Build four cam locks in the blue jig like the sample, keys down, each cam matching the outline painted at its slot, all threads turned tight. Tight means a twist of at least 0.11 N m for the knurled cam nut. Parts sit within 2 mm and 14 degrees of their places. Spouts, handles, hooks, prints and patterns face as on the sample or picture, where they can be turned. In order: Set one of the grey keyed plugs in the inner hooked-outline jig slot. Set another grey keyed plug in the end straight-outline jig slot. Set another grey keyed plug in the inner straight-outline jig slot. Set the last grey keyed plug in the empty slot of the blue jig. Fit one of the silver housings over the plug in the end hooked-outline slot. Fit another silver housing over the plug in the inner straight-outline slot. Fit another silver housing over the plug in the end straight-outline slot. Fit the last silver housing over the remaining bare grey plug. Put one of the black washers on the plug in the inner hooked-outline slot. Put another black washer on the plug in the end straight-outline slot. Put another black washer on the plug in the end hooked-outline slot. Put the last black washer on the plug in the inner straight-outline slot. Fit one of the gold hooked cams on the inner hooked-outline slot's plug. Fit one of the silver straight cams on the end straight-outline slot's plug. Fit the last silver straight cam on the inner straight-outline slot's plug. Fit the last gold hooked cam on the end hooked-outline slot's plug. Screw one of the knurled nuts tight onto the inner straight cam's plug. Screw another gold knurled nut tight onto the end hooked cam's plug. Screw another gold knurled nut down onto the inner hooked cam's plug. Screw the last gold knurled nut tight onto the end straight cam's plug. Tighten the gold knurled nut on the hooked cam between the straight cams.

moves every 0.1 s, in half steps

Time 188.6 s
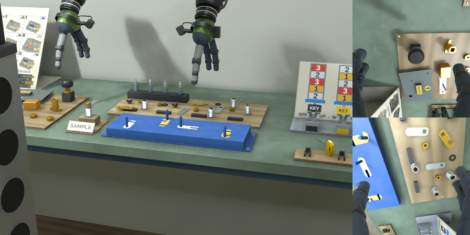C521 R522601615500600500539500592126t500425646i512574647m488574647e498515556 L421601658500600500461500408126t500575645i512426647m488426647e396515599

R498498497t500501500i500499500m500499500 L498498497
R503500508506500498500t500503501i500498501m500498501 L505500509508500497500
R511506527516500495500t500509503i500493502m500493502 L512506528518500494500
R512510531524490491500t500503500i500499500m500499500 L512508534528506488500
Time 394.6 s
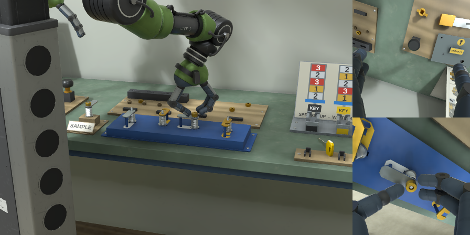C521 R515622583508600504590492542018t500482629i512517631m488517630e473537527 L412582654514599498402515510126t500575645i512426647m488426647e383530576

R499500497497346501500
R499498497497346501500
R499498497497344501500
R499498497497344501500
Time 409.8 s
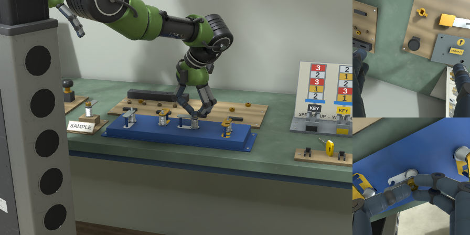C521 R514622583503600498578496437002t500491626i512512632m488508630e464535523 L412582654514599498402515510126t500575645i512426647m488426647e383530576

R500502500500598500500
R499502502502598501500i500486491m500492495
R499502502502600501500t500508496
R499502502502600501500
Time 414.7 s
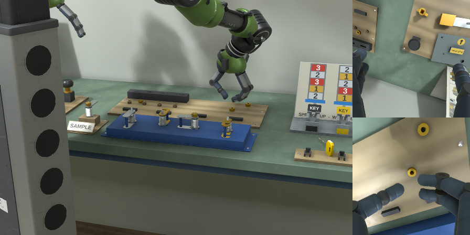C521 R543626627500600499583499444018t500482630i512517631m488517631e504533560 L412582654514599498402514510126t500575645i512426647m488426647e382530576

hold
R501508503
R498502499
hold
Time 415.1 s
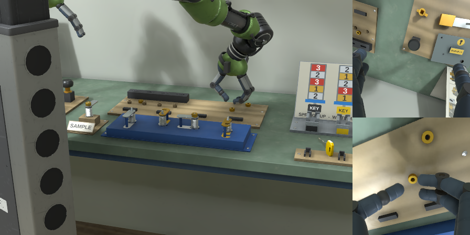C521 R544629629500600500586500449018t500482630i512517631m488517631e507531564 L412582654514599499402515510126t500575645i512426647m488426647e382530576

hold
hold
hold
R498498496
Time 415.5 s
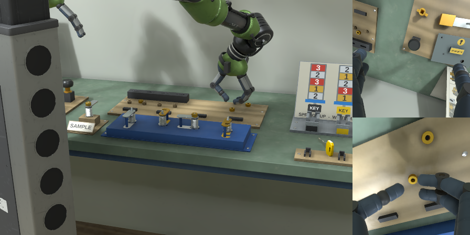C521 R544629629500600500586500449018t500482630i512517631m488517631e507531564 L412582654514599498402514510126t500575645i512426647m488426647e382530576

hold
hold
hold
hold
R498502499500490500500
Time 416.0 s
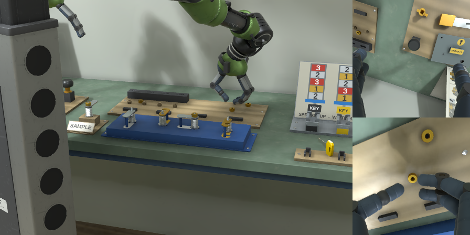C521 R544629628500600500586500449018t500482630i512517631m488517631e507532564 L412582654514599498402515510126t500575645i512426647m488426647e382530576

R498504499500480500500
R499506497500472500500
R498510496502472501500
R499518497500478500500
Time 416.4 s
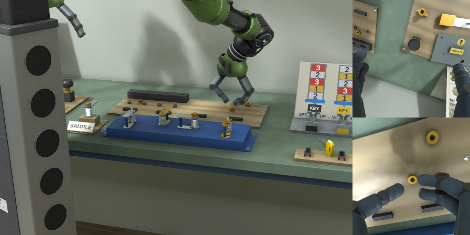C521 R544630628500600500591500459018t500482630i512517631m488517631e509530566 L412582654514599498402515510126t500575645i512426647m488426647e382530576

R498524499
R498526499500494500500
R498524499
R498518499
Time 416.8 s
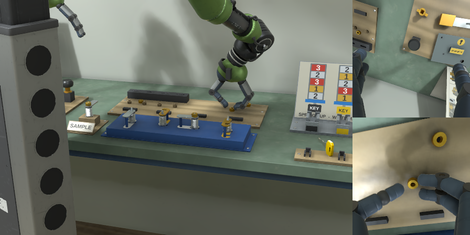C521 R544633628500600500593500464018t500482630i512517631m488517631e513528570 L412582654514599498402515510126t500575645i512426647m488426647e382530576

R498514499
hold
hold
hold
